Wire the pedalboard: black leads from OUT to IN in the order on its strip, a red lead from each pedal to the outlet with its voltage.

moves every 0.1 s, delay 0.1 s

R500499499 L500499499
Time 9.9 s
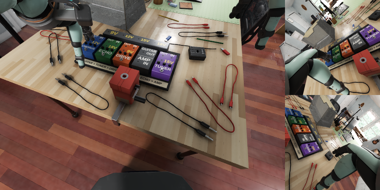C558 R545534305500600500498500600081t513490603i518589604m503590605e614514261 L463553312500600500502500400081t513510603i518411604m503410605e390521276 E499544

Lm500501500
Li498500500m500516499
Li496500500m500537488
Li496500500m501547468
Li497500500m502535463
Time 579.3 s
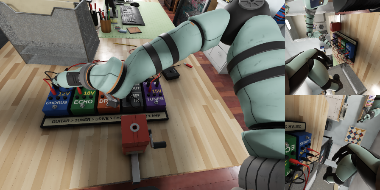C550 R449575321462553576408487463011t514522590i514556592m505537562e552525318 L360548271492564576401501489020t513483591i514438592m505463562e376528175 E476538

hold
R505494499t500502500i500497500
R509489500t500505500i500495500
R514483503
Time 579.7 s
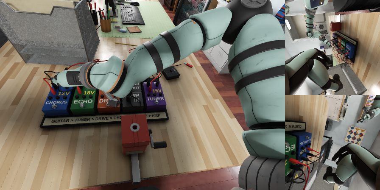C550 R450573321462554575408487463010t514523590i514555592m506537562e554523317 L361548271492564576401501489020t513483591i514438592m505463562e376528175 E476538

R520478506499501501500i501495500
R525475510497503502500i501495500
R527476513494504503500t500501500i501495500
R527481516491507505500t500502500i500495500
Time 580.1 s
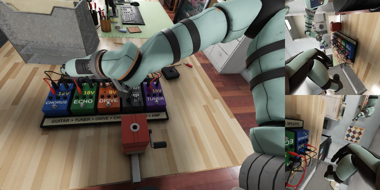C550 R457566324463555575407485465003t515527590i515550592m506537562e563518315 L361548271492564576401501489020t513483591i514438592m505463562e376528175 E476538

R526488519489510507500t500503500i500495500e527499492
R523495522486511509500t500504500i500495499
R522499523485513510500t500504500
R522500524484514510500t500504500
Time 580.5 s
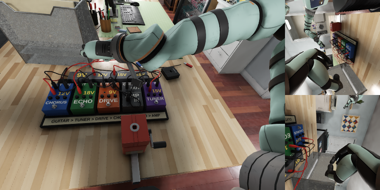C550 R468561332466563570406471481000t515530590i516544592m506537562e576518311 L360548271492564576401501489020t513483591i514438592m505463562e376528175 E476538

R522501524484513510500t500504500i500499500
R522501523484513510500t500504500
R523500523484513509500t500501499i500499499
R522500523484513509500t501502498i501497498m500500498
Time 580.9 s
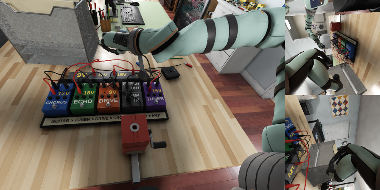C550 R478562342469575559411455509000t514533591i516543592m506537562e584523309 L360548271492564576401501489020t513483591i514438592m505463562e376528175 E476538

R522501524484514510500m500500497
R522501524484514510500
R523501523485513510500t500502499m500500497
R522501523485513510500e508500495
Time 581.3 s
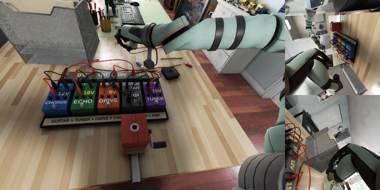C550 R488563354467584544425449542000t515533590i517542591m506537560e592525306 L360548271492564576401501489020t513483591i514438592m505463562e376528175 E476538

R523501524484514509500
R522501523484513509500
R522501523484513510500
R523502524484514510500
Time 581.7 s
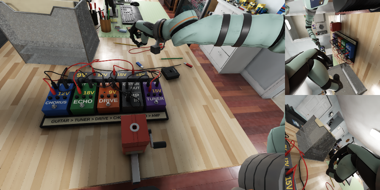C550 R496564363463587531441452565000t515533590i517542591m506537558e594525304 L360548271492564576401501489020t513483591i514438592m505463562e376528175 E476538

R523501524485514509500
R523501523485513509500i500498499
R523502523484513510500
R523502523484513510500t500501499
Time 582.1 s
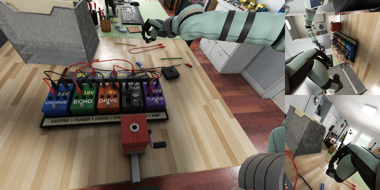C550 R506566373454587518463463585000t515533590i517542591m506537558e595525303 L360548271492564576401501489020t513483591i514438592m505463562e376528175 E476538

R522502523484513509500
R522502523485513509500
R520504522485513509500
R515508521487511508500
